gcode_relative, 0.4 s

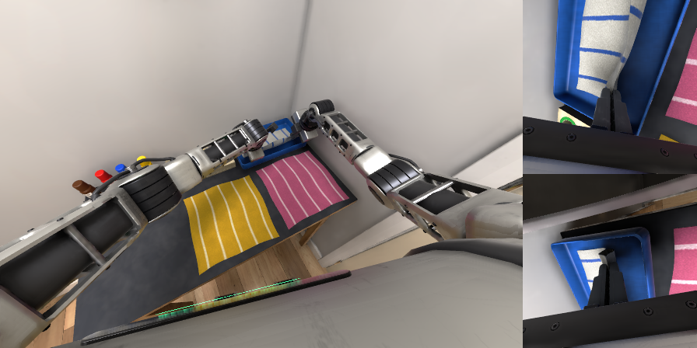R 626 -263 806, 48 12 -87, -84 -21 -50, 2. L 576 -66 806, 50 2 -86, -84 -21 -50, 2. Base. Head -12 55. Camera 110 -15 1314, 56 -12 -82, -21 -98 0

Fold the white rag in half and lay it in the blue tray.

T1 G91 G1 X-11.3 Y-4.0 Z-9.7 A-0.6 B1.0 C0.0 S0.0
T2 G91 G1 X-11.9 Y-4.1 Z-10.4 A0.1 B1.6 C0.4 S0.0
